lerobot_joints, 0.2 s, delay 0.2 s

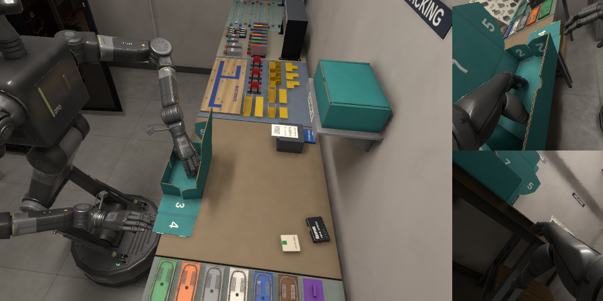R joints -25 30 -30 101 -103 -40 124, 336 -220 784, 74 -2 -67, 67 -1 74, 96, tips 15 -21 118, 21 114 119, 4 115 120, -13 115 116, -28 111 98. L joints 76 32 -107 98 52 -34 33, 447 25 866, 1 -2 -100, -60 80 -2, 96, tips 15 9 124, 21 -103 125, 4 -102 125, -13 -103 122, -28 -102 103. Torso joints 371. Base. Camera 685 -681 1733, -7 69 -72, 99 12 2
{"right_j1.pos": -25.0, "right_j2.pos": 30.2, "right_j3.pos": -29.7, "right_j4.pos": 101.3, "right_j5.pos": -102.5, "right_j6.pos": -40.0, "right_j7.pos": 124.1, "right_grip.pos": 100, "right_thumb_x.pos": 15.0, "right_thumb_y.pos": -20.6, "right_thumb_z.pos": 118.3, "right_index_x.pos": 20.8, "right_index_y.pos": 114.4, "right_index_z.pos": 119.1, "right_middle_x.pos": 3.9, "right_middle_y.pos": 115.3, "right_middle_z.pos": 120.2, "right_ring_x.pos": -12.6, "right_ring_y.pos": 115.2, "right_ring_z.pos": 116.2, "right_little_x.pos": -27.6, "right_little_y.pos": 110.7, "right_little_z.pos": 97.7, "left_j1.pos": 75.7, "left_j2.pos": 31.8, "left_j3.pos": -106.6, "left_j4.pos": 98.3, "left_j5.pos": 52.4, "left_j6.pos": -33.5, "left_j7.pos": 32.5, "left_grip.pos": 100, "left_thumb_x.pos": 14.9, "left_thumb_y.pos": 9.3, "left_thumb_z.pos": 123.9, "left_index_x.pos": 21.0, "left_index_y.pos": -102.6, "left_index_z.pos": 125.3, "left_middle_x.pos": 4.4, "left_middle_y.pos": -102.3, "left_middle_z.pos": 124.6, "left_ring_x.pos": -12.9, "left_ring_y.pos": -102.8, "left_ring_z.pos": 121.7, "left_little_x.pos": -27.9, "left_little_y.pos": -102.4, "left_little_z.pos": 103.4, "t1.pos": 371.1, "forward.pos": 0.0, "left.pos": 0.0, "turn_left.pos": 0.0}

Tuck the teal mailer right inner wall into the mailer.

{"right_j1.pos": -21.5, "right_j2.pos": 29.0, "right_j3.pos": -27.4, "right_j4.pos": 104.2, "right_j5.pos": -97.6, "right_j6.pos": -36.0, "right_j7.pos": 118.2, "right_grip.pos": 100, "right_thumb_x.pos": 14.7, "right_thumb_y.pos": -20.3, "right_thumb_z.pos": 118.1, "right_index_x.pos": 20.8, "right_index_y.pos": 113.9, "right_index_z.pos": 119.1, "right_middle_x.pos": 3.9, "right_middle_y.pos": 115.5, "right_middle_z.pos": 120.1, "right_ring_x.pos": -12.5, "right_ring_y.pos": 115.2, "right_ring_z.pos": 116.2, "right_little_x.pos": -28.0, "right_little_y.pos": 112.8, "right_little_z.pos": 96.0, "left_j1.pos": 75.5, "left_j2.pos": 31.3, "left_j3.pos": -107.2, "left_j4.pos": 97.5, "left_j5.pos": 53.1, "left_j6.pos": -33.7, "left_j7.pos": 32.2, "left_grip.pos": 100, "left_thumb_x.pos": 14.9, "left_thumb_y.pos": 9.0, "left_thumb_z.pos": 124.6, "left_index_x.pos": 20.9, "left_index_y.pos": -102.9, "left_index_z.pos": 125.5, "left_middle_x.pos": 3.7, "left_middle_y.pos": -102.8, "left_middle_z.pos": 125.5, "left_ring_x.pos": -12.9, "left_ring_y.pos": -103.0, "left_ring_z.pos": 121.6, "left_little_x.pos": -27.9, "left_little_y.pos": -102.5, "left_little_z.pos": 103.5, "t1.pos": 370.8, "forward.pos": -0.1, "left.pos": 0.0, "turn_left.pos": 0.0}
